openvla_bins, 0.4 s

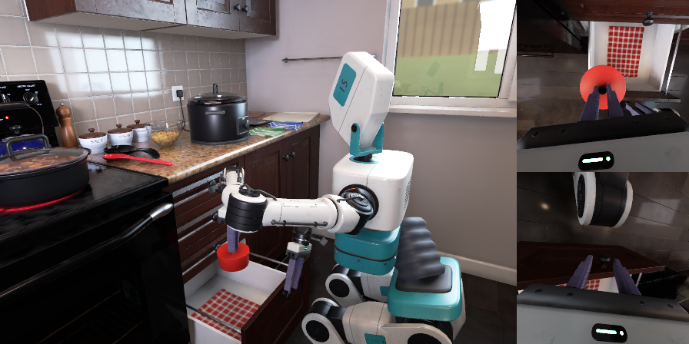R 123 431 1218, -22 97 -4, -50 -15 -85, 50. L -86 257 1106, -3 94 33, 38 -29 88, 16. Base. Camera 1226, -3 -95 -31

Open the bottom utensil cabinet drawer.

137 74 149 145 113 127 100 133 156 144 128 137 131 1 128 128 128
